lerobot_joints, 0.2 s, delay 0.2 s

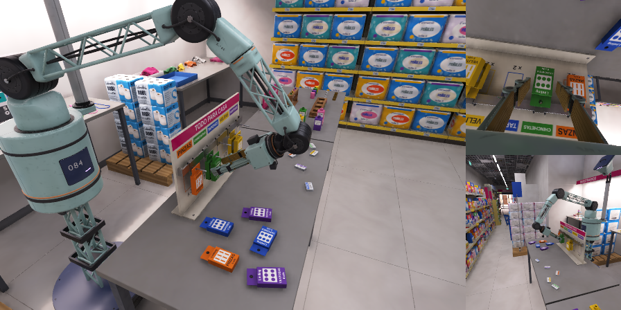R joints -15 71 73 13 93 9, 654 242 1008, -85 1 -53, -1 -100 0, 74. Torso joints 340. Base. Camera 1067 -562 1574, -36 79 -50, 91 41 -1
{"j1.pos": -14.7, "j2.pos": 70.6, "j3.pos": 73.3, "j4.pos": 13.0, "j5.pos": 92.9, "j6.pos": 8.8, "grip.pos": 42, "t1.pos": 339.9, "forward.pos": 0.0, "left.pos": 0.0, "turn_left.pos": 0.0}

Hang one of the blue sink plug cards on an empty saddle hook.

{"j1.pos": -11.1, "j2.pos": 68.6, "j3.pos": 70.7, "j4.pos": 13.2, "j5.pos": 88.3, "j6.pos": -9.4, "grip.pos": 42, "t1.pos": 340.0, "forward.pos": 0.0, "left.pos": 0.0, "turn_left.pos": 0.0}
